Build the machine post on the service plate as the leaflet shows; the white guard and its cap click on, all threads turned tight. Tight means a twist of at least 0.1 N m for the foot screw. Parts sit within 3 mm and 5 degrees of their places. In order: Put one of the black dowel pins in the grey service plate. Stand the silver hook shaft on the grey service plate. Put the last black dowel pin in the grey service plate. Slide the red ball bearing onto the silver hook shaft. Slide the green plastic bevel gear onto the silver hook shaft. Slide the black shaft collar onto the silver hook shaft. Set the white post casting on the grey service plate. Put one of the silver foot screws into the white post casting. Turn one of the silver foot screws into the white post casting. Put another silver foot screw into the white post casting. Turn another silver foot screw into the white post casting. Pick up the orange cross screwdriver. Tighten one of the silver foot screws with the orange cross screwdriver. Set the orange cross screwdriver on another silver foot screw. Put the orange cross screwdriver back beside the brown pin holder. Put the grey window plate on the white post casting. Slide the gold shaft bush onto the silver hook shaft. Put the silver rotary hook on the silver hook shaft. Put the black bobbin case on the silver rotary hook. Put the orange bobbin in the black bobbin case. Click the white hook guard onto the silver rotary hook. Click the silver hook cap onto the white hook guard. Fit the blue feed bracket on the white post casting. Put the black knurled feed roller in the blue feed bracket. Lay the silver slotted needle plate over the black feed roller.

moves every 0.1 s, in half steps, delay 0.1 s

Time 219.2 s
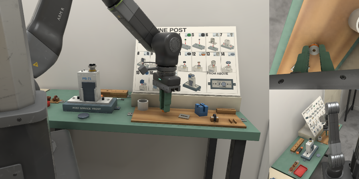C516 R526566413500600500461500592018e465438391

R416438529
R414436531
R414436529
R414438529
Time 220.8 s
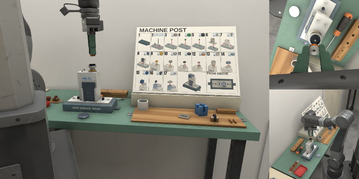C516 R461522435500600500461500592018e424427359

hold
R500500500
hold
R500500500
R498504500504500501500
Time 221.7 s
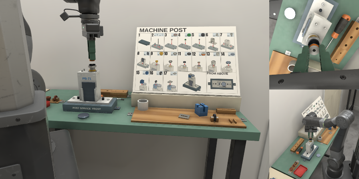C516 R461526436497600506461493592018e424427358

R498510498509500503500
R498510498
R498508500
R498506500
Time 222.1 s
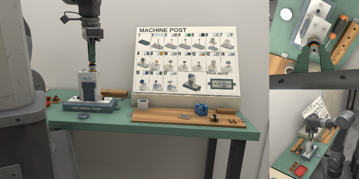C516 R460528436496599510461489592018e424427358

hold
R500502498
hold
R500502498495500497500
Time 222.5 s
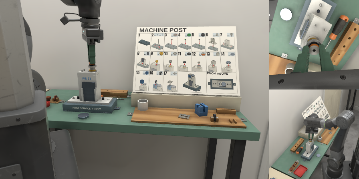C516 R460529435496599510461489592018e424427358

R500502500489500494500
R498502502487500494500
R498504502487500496500
R498506500491500497500
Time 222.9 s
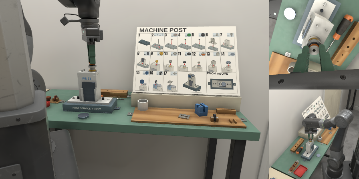C516 R460530436499600501461499592018e425427362

R500506500
hold
hold
R500500500500500500511
hold
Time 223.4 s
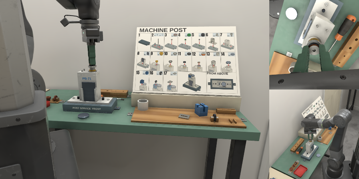C516 R460530436500600500461500592018e425427363

hold
R498500498
hold
hold
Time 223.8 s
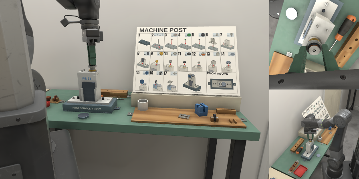C516 R460531435500600500461500592029e425427363

hold
R500482500
R504464499
R520458497500496500500
R541470493500488500525
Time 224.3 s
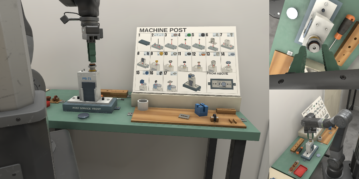C516 R461526435500600500461500592029e425427360

R563508491500480500500
R577546489500472500500
R583566488500464500500
R583570488500460498500
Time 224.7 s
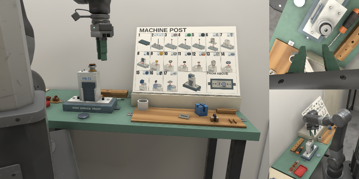C516 R475530433499600500446500584051e429427369

R583570488500460498500
R583570486500460498500
R583570488502460498500
R581570488502462498500
